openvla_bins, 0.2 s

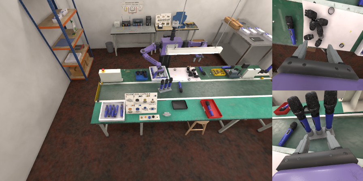R 418 -216 1898, 26 94 -20, -96 23 -16, 58. L 966 -477 1923, 2 63 77, -100 0 3, 66. Base. Camera 1481, -2 -64 -77

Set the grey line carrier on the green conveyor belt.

done
